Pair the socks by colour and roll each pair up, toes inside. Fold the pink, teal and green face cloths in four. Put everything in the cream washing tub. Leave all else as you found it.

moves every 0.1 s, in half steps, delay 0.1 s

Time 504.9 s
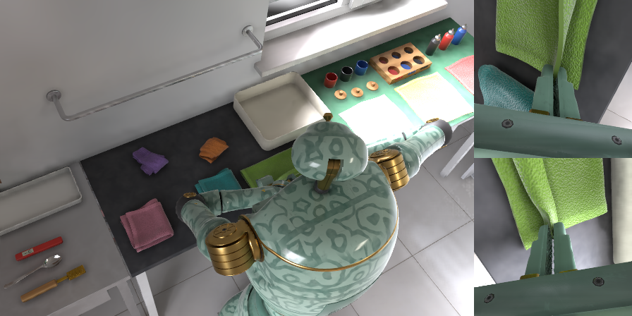C556 R593859493471582549461443572009e672777469 L538858460475582552539557428003e482808414

R499496498
R501492497500500500511 L502496499500500500514
R501492497 L502494499
R501492497500500500509 L501494497497500499508
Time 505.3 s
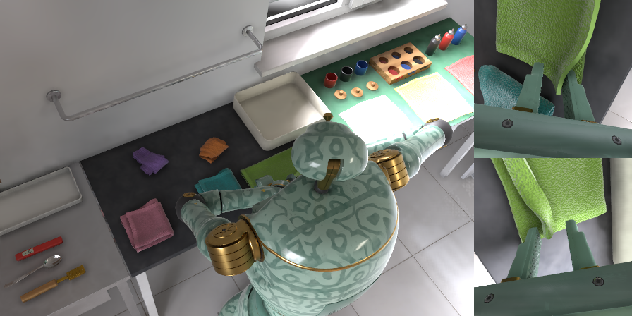C556 R593858493471582549461443572030e672777469 L538858460475582552539557428023e482808414

R501492497 L499494498
R501490497500500500505 L499494498497500499504
R503486497499500498500 L501488497497500497500
R502482495497498497500 L501482497492500497500
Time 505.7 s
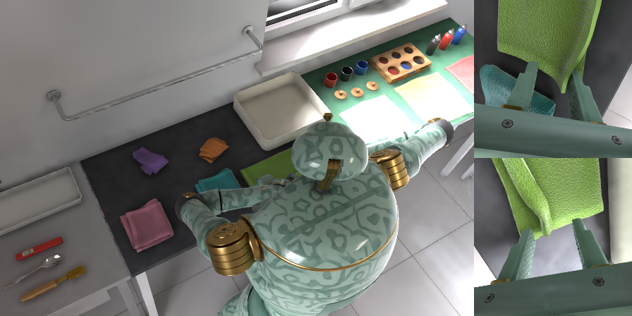C556 R593856492471582549461443572044e673776469 L538857459476583550540556427035e482807414

R502476495492498497500 L500476500489500494500
R504472494492500495500 L500474500485500493504
R504470494492500495500 L499472498484500491500
R504472494490500495500 L501470497484500491500
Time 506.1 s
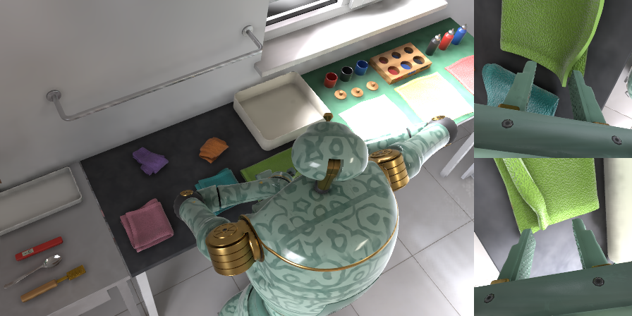C556 R594852491473585545459447574044e674773468 L538853459480588544542548423039e480806415

R502476495492500497500 L501476497486500492500
R501482497495500498500 L502482499492500495500
R501490497 L500490500495500498500
hold
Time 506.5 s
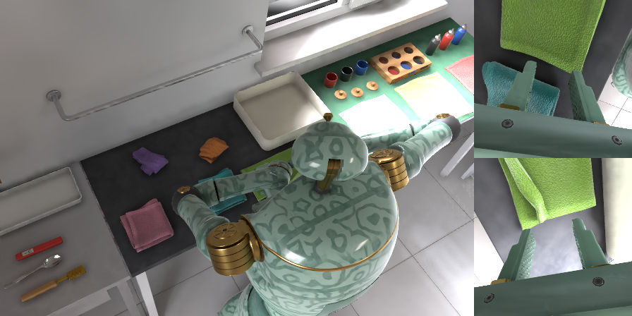C556 R594847491475588540458453577044e675770468 L538848459485592535544538419039e479803416

hold
hold
R498506501494502496500
R496514501486502490500
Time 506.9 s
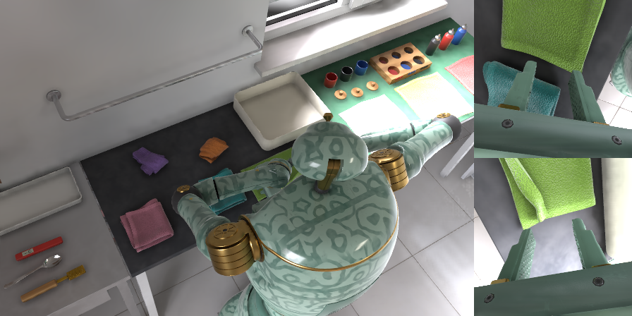C556 R595846490475588540458453577044e675769468 L538847459485593534544537418039e479802417

R494520502477500485500
R493524503472500483500
R493526503471502481500
R493526503471502481500
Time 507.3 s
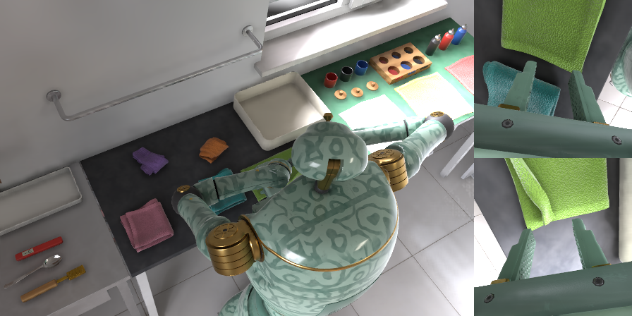C556 R594850491484595527455469583044e671773472 L538847459485593534544537418039e479802417

R494526500472500483500
R496526500473500485500
R497524497475500486500
R499520496479500489500
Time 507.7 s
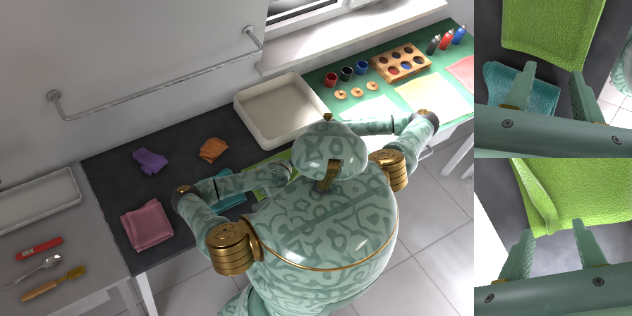C556 R592856491496600507453492588044e663777478 L538847459485593534544537418039e479802417

R502514493486500492500
R505508490492500495500
R508504486
R508500486
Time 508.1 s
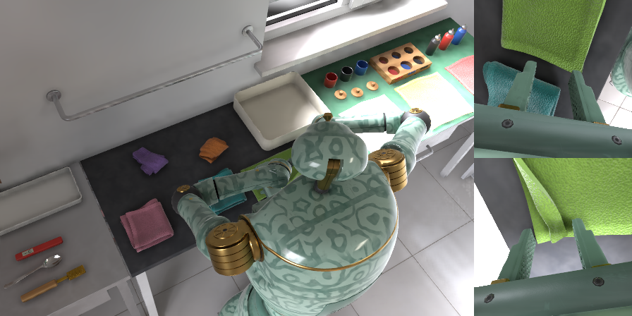C556 R592859490503600496452505588044e658779480 L538847459485593534544537418039e479802417

R507500485
R509500484
R509498484
R509498484
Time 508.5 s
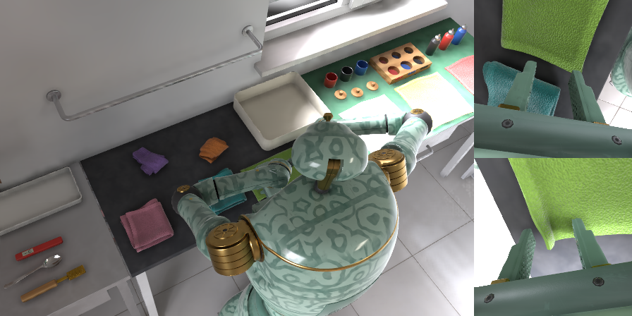C556 R594860487503600495452506588044e660779479 L538847459485593534544537418039e479802417

R507498485
R508498486
R506498489
R505498492
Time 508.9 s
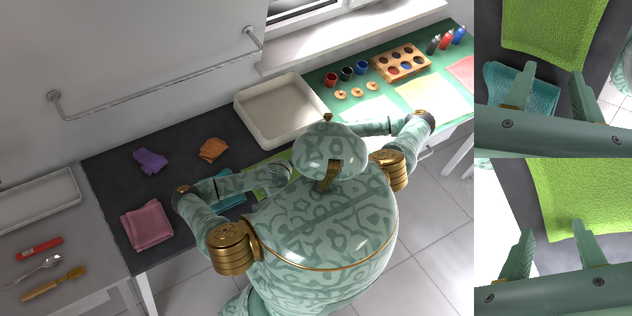C556 R595859484503600495452505588044e662778478 L538847459485593534544537418039e479802417

R502500495
R501500497
hold
hold
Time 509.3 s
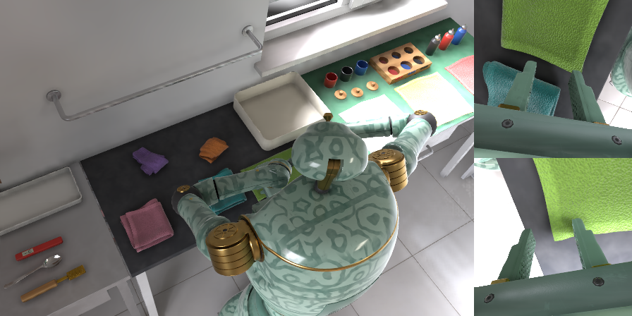C556 R596859483503600495452506588044e662778478 L538847459485593534544537418039e479802417

R499496498500502500500 L497496497499498496500
R499492498501504502500 L492492495495496493500
R498488501501504502500 L485484493489494489500
R498484501501506502500 L478478493485492484500
R496480501503508503500 L471474492481490477500
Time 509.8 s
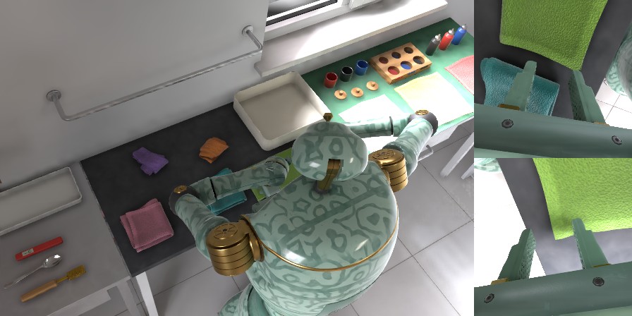C556 R596858483502600495454505589044e663778478 L537846458488595530548532418039e476801416

R496478500503510503500 L470470488479488474500
R496476500501510504500 L468466489479488474500
R497476499501510504500 L468464489479488474500
R496478500501512504500 L466464489477488474500
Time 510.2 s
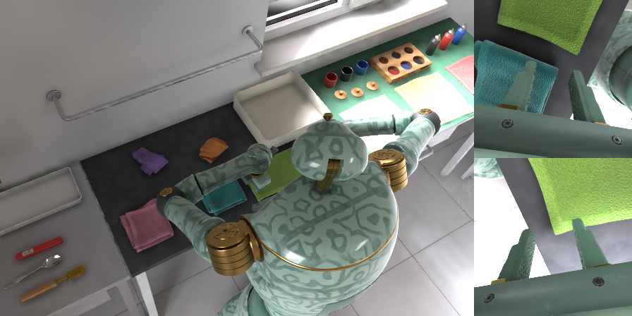C556 R595854483500600497460503592044e664776477 L530840456504599516558511419039e467798412

R491478499501514504500 L463464486480486476500
R482478498501518504500 L458462484484482480500
R473480495501522504500 L450460481488480485503
R462484491501526504500 L439460476494476490500
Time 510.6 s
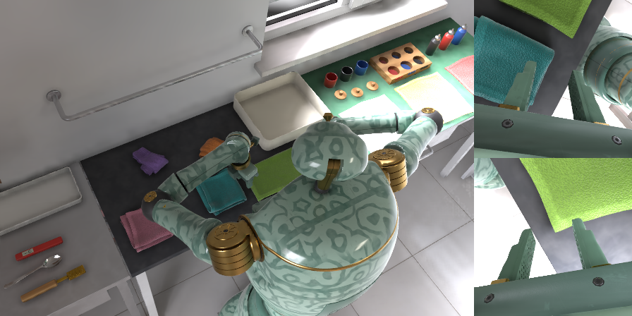C556 R593849483497600498470501595044e665774477 L523832454520598504566490426039e458793407

R453486490501530502500e466508524 L430458473498472494500e446472443
R446484488501534502500 L427458470499470498500e449470440
R443484490500536504500 L424458469500470500500
R442488488500536504500 L424458469501470502500
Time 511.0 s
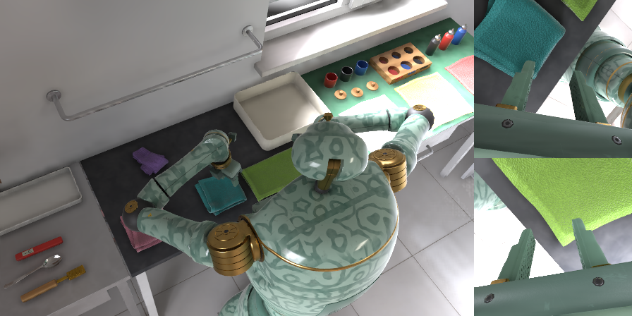C556 R584846482495600500491499600044e658776481 L509823448524597506579484440042e446787396

R442486488500538504500 L422456470503470501500
R442486488500538504500 L422458470502470499500
R443488490500538504497 L422458470500470500503
R444492489501536502500 L425460471501472502500
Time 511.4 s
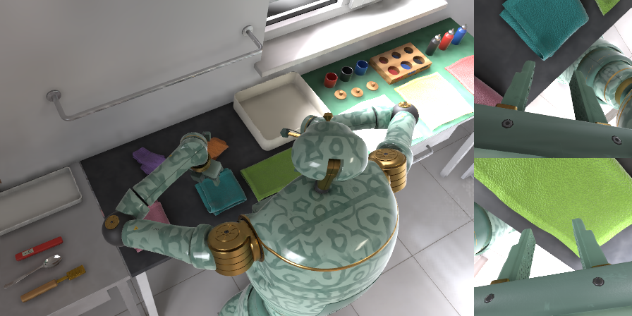C556 R572843479492600502518500598044e648779487 L492814442522597513590485459042e437779381

R446496488499536503500 L432464473503474501500
R448502488498536501500 L439468474503478501500
R450510487497536499500 L443472475502482499500
R455518487497536497500 L450476476502486499500
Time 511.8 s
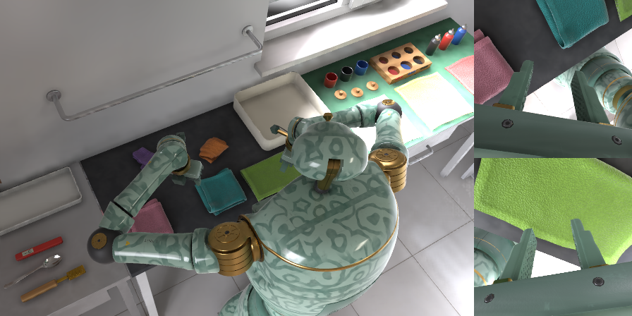C556 R560842477491600504543500590041e636781490 L478806436518597518596486476045e432771366

R456520487497538497500 L455480479502490499500
R456522487497538497500 L458480480503490501500
R456524487497536497500 L458480480503490501500
R456524487496536495500 L457480478503490501500
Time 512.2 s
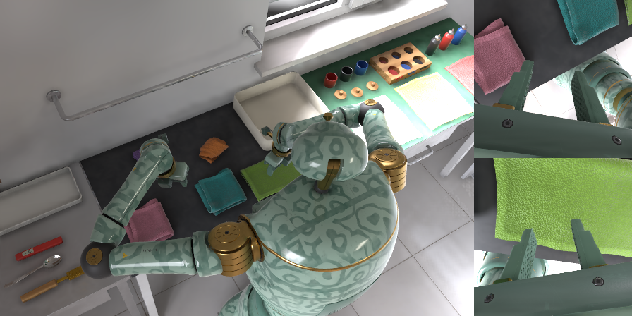C556 R551847475495600503566501576041e623784492 L468802432517596522598486485045e432766355

R458524486496534495500 L458482480502492499500
R463520488497530497500 L463484482502492499500
R469518491497526499500 L468486484502492499500
R476512492497520499500 L476490488
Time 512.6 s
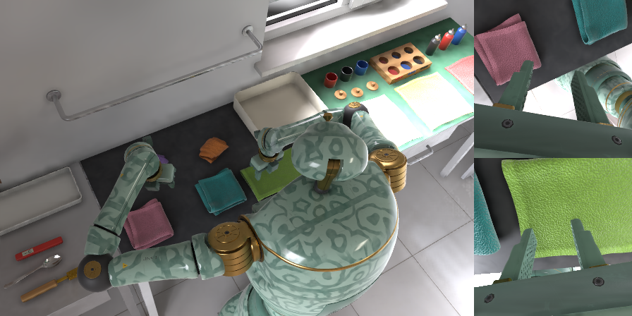C556 R542852472499600501582500557041e612787491 L459798428516596524599486491045e432763347

R485508493497514499500 L485492493500498500500
R492504497 L494496496501498502500
L499498498
L502500499500500500500
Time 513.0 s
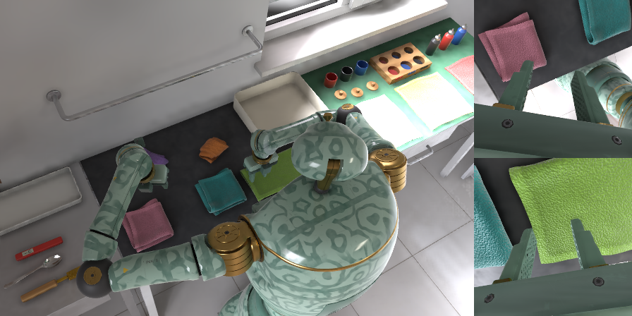C556 R538854471500600500588500548041e608789490 L455796426515596525599486494045e433761344

hold
hold
R502506499
R503512501
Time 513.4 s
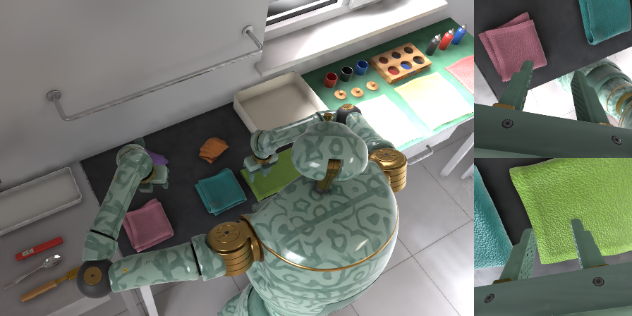C556 R538854471500600500588500548041e608789490 L455796426515596525599486494045e433761343

R505522502
R505526502
R505526502
R503518503
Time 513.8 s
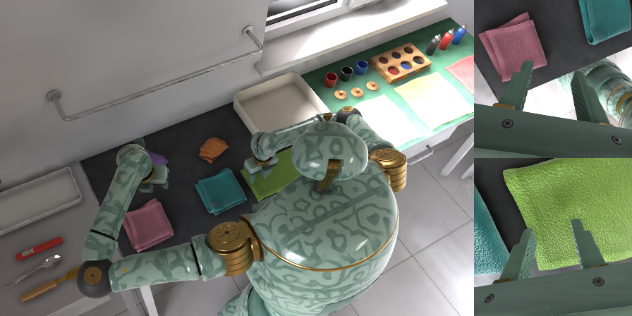C556 R539858471500600500588500548041e608791489 L455796426515596525599486494045e433761344

R503510501
hold
hold
hold
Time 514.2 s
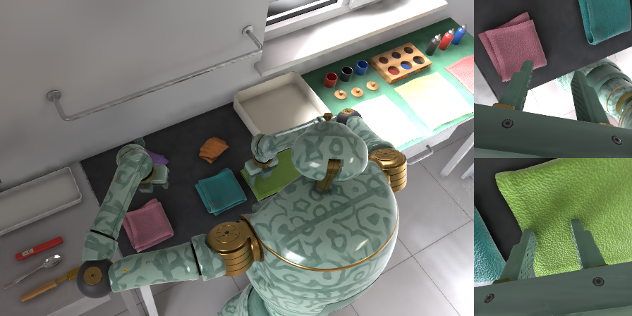C556 R539861472500600500588500548041e609792489 L455796426515596525599486494045e433761344

R500500500
R500502500
R499504498
R500506500
R500506500
R502506499
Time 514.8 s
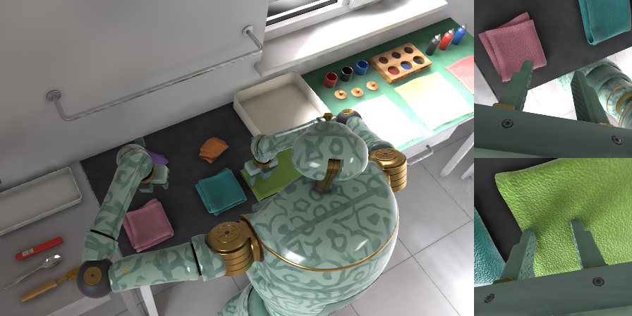C556 R539861472500600500588500548041e609793488 L455796426515596525599486494045e433761344

hold
hold
R502504499500502500495
R504504500 L500498500
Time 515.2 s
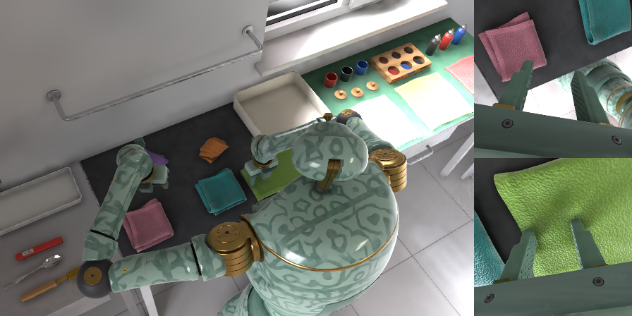C556 R539862472500600500588500548041e609793488 L455796426515596525599486494045e433761344

R505506502500500500494
R508506503
R508504503500500500495
R508506503
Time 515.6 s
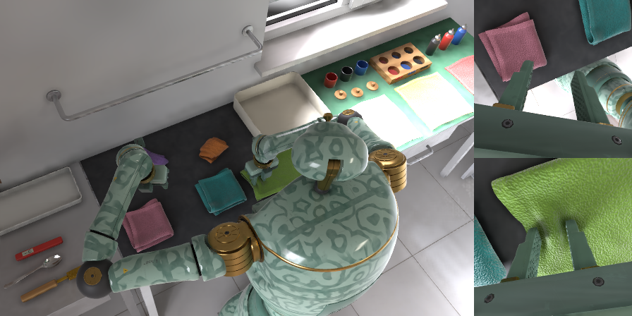C556 R540862472500600500588500548026e610793488 L455796426515596525599486494045e433761344

R508506503500500500495
R510504503
R510506503500500500494
R510506503
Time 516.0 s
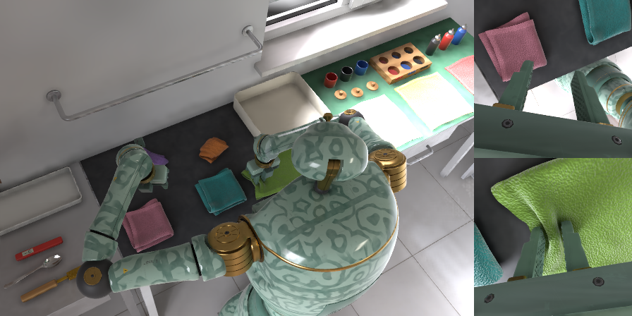C556 R541862473499600500588501548016e611793488 L455796426515596525599486494045e433761344

R508506503499500498494
R508506505
R508504505500500500496
R510506503
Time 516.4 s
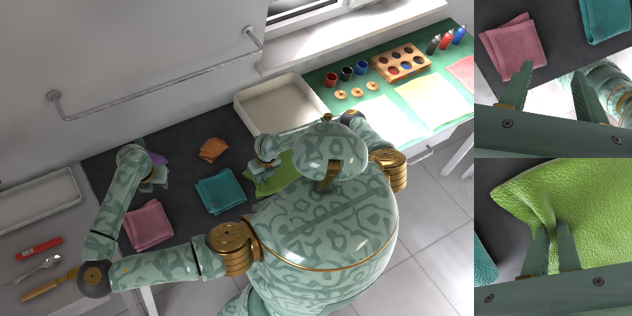C556 R542862473499600500588501548010e612793489 L455796426515596525599486494045e433761344

R507506502502500499495
R505504502501500497495
hold
hold
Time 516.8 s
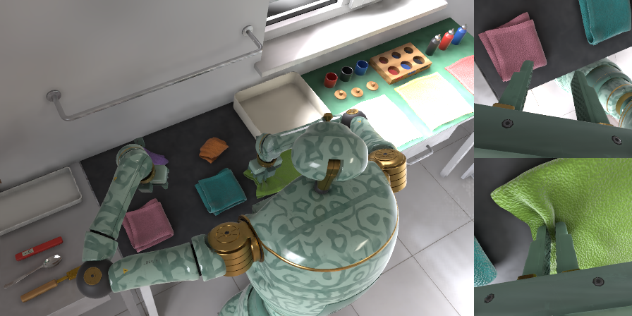C556 R543862474499600500588500548008e613793489 L455796426515596525599486494045e433761344

R503506501
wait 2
R503496501
R505490502
R505482502
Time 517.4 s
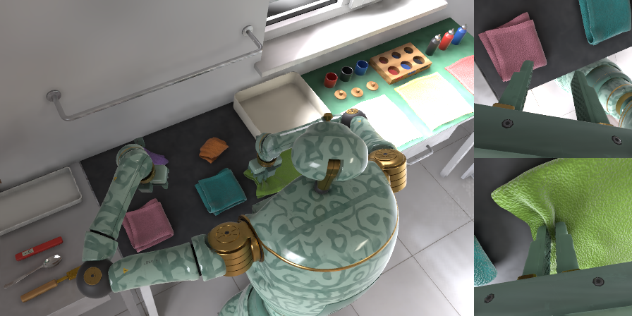C556 R543861474500600500588500548008e613792489 L455796426515596525599486494045e433761344

R504474500
R507468502
R510468505498500501500
R515468507497502503500
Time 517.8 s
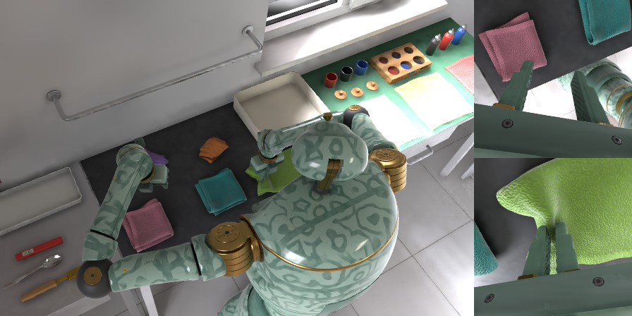C556 R544856474500600500588500548008e614789490 L455796426515596525599486494045e433761344

R520468512497502503500
R522468513496500506500
R524472512496500506500
R527476513497500508500
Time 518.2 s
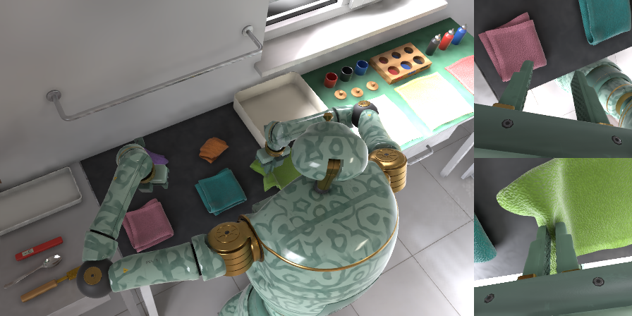C556 R548850477496600498588505547008e620785492 L455796426515596525599486494045e433761344

R529478515495500508500
R532484516494500511500
R532488518494500513500
R532492518494500513500
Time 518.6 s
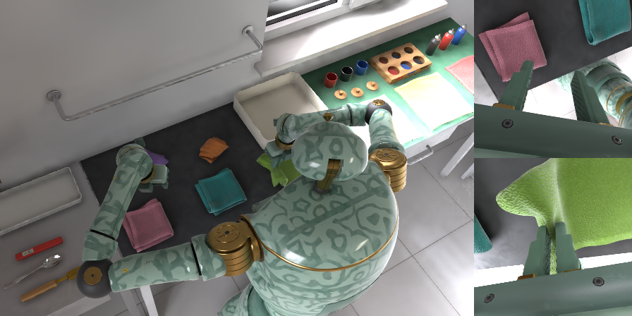C556 R554846480489599494587513547008e631783491 L455796426515596525599486494045e433761344

R532490518492500514500
R532492518492500514500
R532494518492500514500
R532498518492500514500
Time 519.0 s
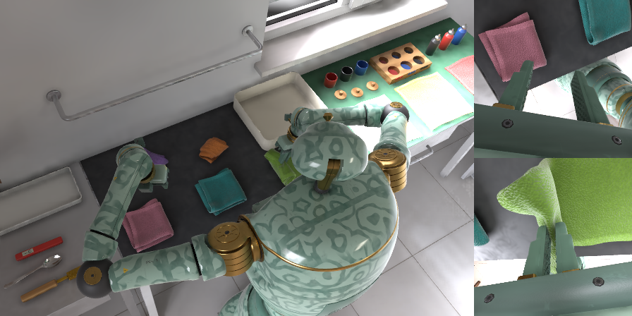C556 R561844484479597489586523546008e643781488 L455796426515596525599486494045e433761344

R532504518491500516500
R532508516491500516500
R532508516491500516500
R529510515489500517500
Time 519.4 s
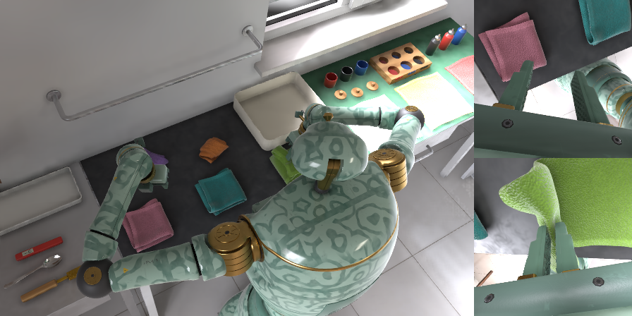C556 R568845487469593483582536544008e654780483 L455796426515596525599486494045e433761344

R527514513489500517500
R525516514491500516500
R525516514492500518500
R524516512492500518500
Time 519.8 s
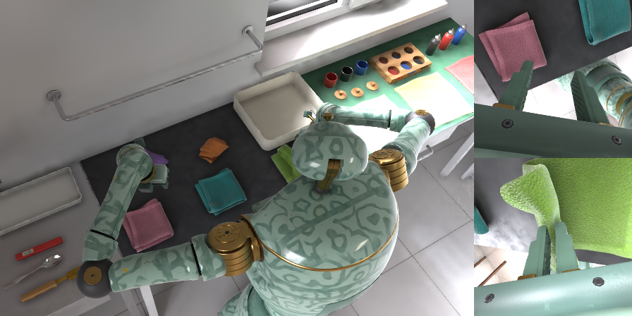C556 R573848490457587477577549541008e661779478 L455796426515596525599486494045e433761344

R521516511492500518500
R519518510491500516500
R516520509491500516500
R514522508491500516500
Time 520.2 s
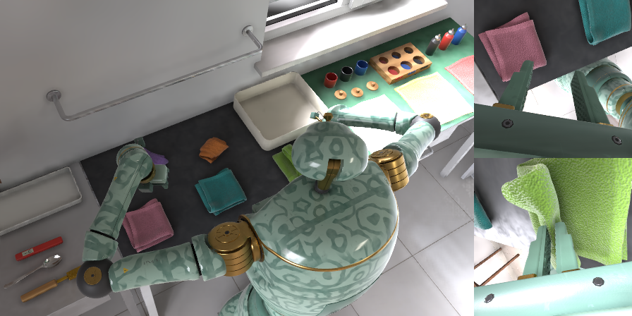C556 R578852492447580471570560538008e665779475 L455796426515596525599486494045e433761344

R514522508491500516500
R511518506492500514500
R508512505495500510500
hold
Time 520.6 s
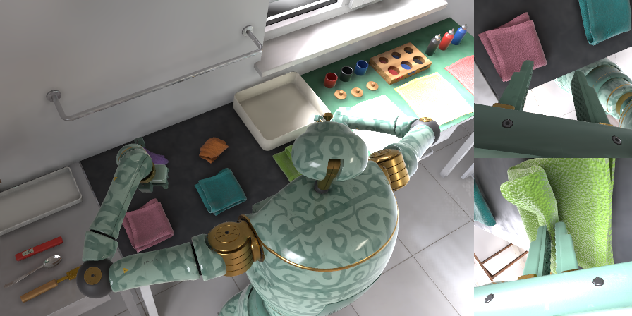C556 R580856494439572467563570534008e665782473 L455796426515596525599486494045e433761344

hold
hold
hold
R499496496498500501511
R494494496498500501522
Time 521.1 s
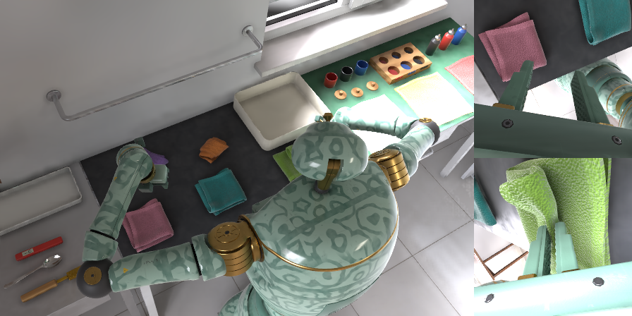C556 R580856494438571467562570534008e665783473 L455796426515596525599486494045e433761344

R492490495
R492490495500500500511
R493490494
R493490494500500500510
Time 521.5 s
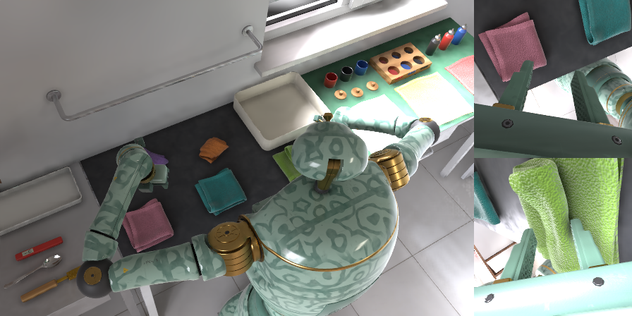C556 R579855493438571466562571533041e665782473 L455796426515596525599486494045e433761344

R492490495
R492490495500500500511
R492490495
R494490496
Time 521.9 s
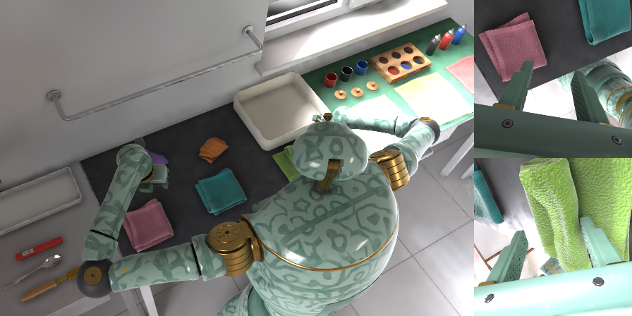C556 R577853492438571466562571533062e665782474 L455796426515596525599486494045e433761344

R497494497
hold
hold
R497502499503500492500
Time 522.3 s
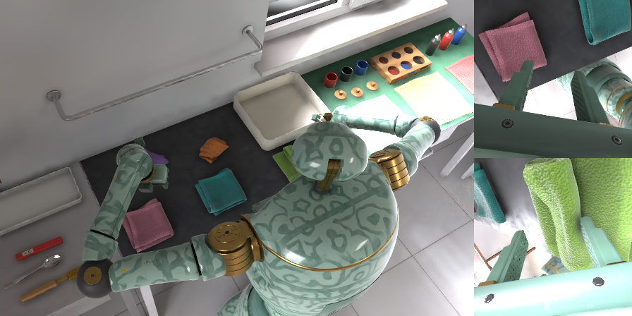C556 R576852492438571466562571533062e665781474 L455796426515596525599486494045e433761344

R497502499508500486500
R496504500513500478500
R496504500515500473500
R496504500518498469500
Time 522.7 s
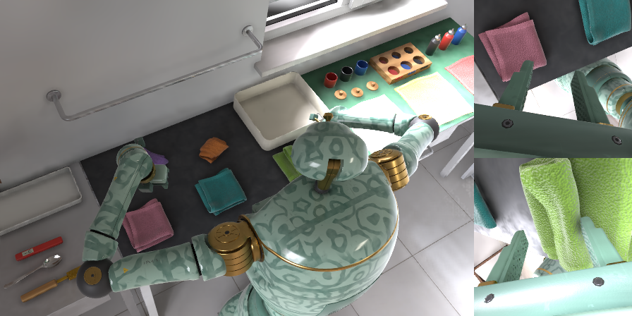C556 R576853492447580471570561538062e664781475 L455796426515596525599486494045e433761344

R496504500518498468503
R494504502518500468500
R496506501518500468503
R498506501518500469500
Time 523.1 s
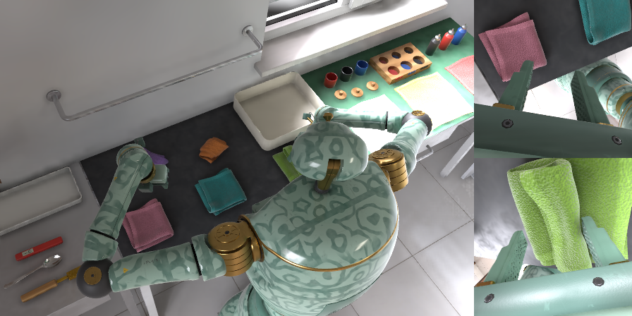C556 R574854492467593482581538544066e660780479 L455796426515596525599486494045e433761344

R499506503518500469500
R499506503516502470500
R499506503516502468504
R499506503518500468500
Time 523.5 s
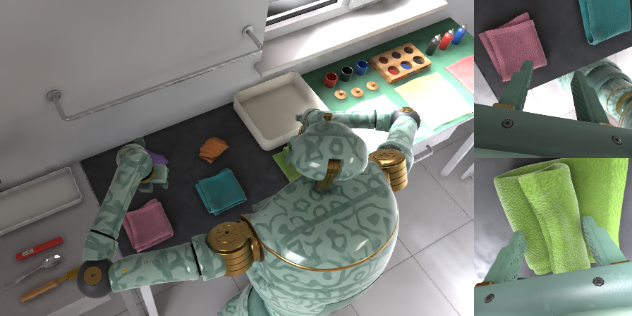C556 R574855493488599494587513547070e652782484 L455796426515596525599487494045e433761344

R500506504516500470500
R504508505514500475500
R508508505512500480500
R513506506506500489500
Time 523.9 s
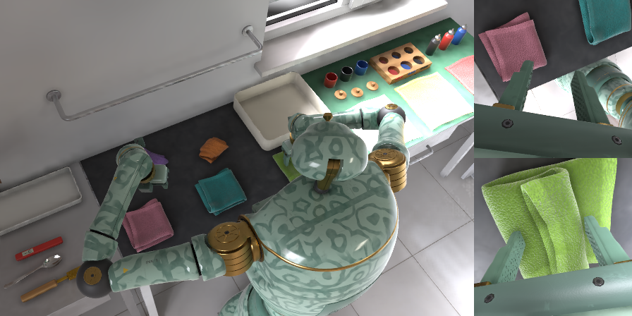C556 R575857494509600505587490548070e642784488 L455796426515596525599486494045e433761344

R514502508502500495500
R518500508
R518498508
R517496506
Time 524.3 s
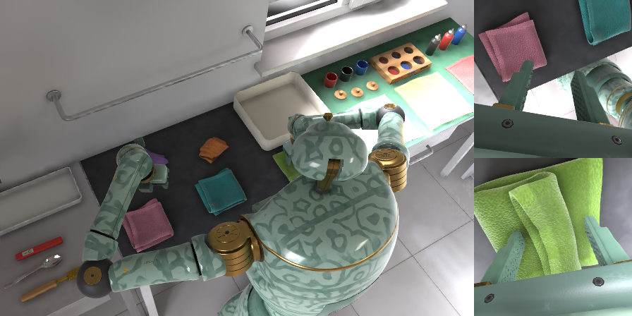C556 R578857495512599507587486547070e641783488 L455796426515596525599486494045e433761344

R515494507
R515494507
R515494507
R517494506
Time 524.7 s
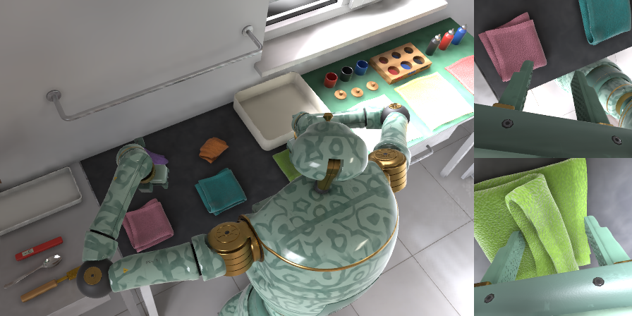C556 R581856497512599507587486547070e644782487 L455796426515596525599486494045e433761344

R515494507
R513496506
R510496505
hold
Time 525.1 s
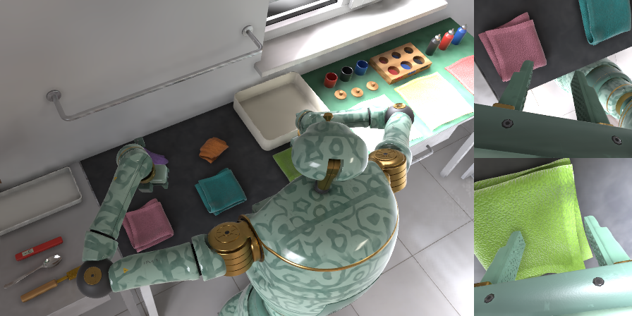C556 R584855498512599507587486547070e647781486 L455796426515596525599486494045e433761344

hold
hold
R494494496
R488488490501500497496
R478482483
